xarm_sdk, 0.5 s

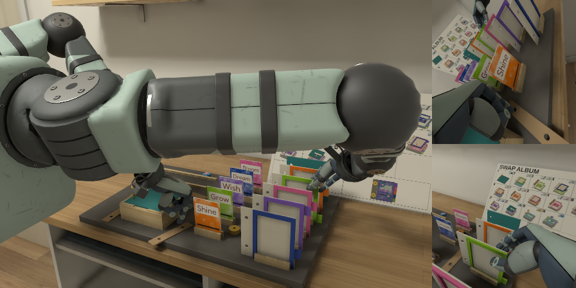R 532 -364 114, 1 65 -76, 100 -1 0, 14, tips 13 26 105, 18 52 106, 3 52 105, -10 53 102. L 382 -107 44, 0 0 -100, -79 61 0, 0, tips 17 -37 67, 15 -39 104, 5 -36 62, -8 -34 56. Base. Camera -209 -526 470, 83 45 -33, 47 -88 -3
right.set_servo_cartesian([532.3, -364.3, 113.6, 179.9, -40.6, 89.6])
right.set_gripper_position(143)
right.move_thumb(12.7, 26.2, 104.6)
right.move_index(17.6, 52.3, 105.5)
right.move_middle(3.4, 52.4, 105.5)
right.move_ring(-10.5, 53.0, 102.4)
left.set_servo_cartesian([381.7, -106.6, 44.2, -179.9, 0.3, -127.4])
left.set_gripper_position(0)
left.move_thumb(17.4, -37.3, 67.3)
left.move_index(14.8, -38.7, 104.1)
left.move_middle(4.7, -36.5, 62.1)
left.move_ring(-8.2, -33.6, 55.7)
base.move(0.0, 0.0, 0.0)

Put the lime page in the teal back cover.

right.set_servo_cartesian([531.9, -364.3, 113.9, 179.9, -40.6, 89.6])
right.set_gripper_position(135)
right.move_thumb(12.7, 27.0, 104.1)
right.move_index(17.6, 51.7, 105.6)
right.move_middle(3.4, 51.7, 105.0)
right.move_ring(-10.5, 52.9, 102.4)
left.set_servo_cartesian([393.1, -50.7, 133.4, -179.7, 0.3, -122.6])
left.move_thumb(17.3, -37.2, 67.2)
left.move_index(14.0, -39.6, 104.4)
left.move_middle(4.7, -36.5, 62.0)
left.move_ring(-8.2, -33.6, 55.8)
